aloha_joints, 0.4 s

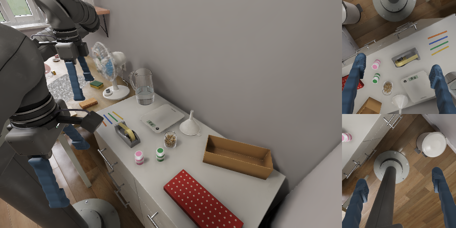R joints 109 54 -76 127 -112 134 -145, 354 -217 315, 0 0 -100, -11 -99 0, 124. L joints 110 38 -72 126 -105 129 -135, 326 116 336, 0 -2 -100, 6 100 -2, 124. Camera 524 -462 657, 16 75 -64, 98 -19 2
[1.921, 0.655, -1.257, 2.198, -1.826, 2.245, -2.349, 1.00, 1.897, 0.949, -1.322, 2.223, -1.960, 2.341, -2.535, 1.00]

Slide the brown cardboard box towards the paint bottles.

[1.871, 0.581, -1.311, 2.043, -1.860, 2.078, -2.014, 1.00, 1.896, 0.949, -1.322, 2.223, -1.960, 2.340, -2.536, 1.00]
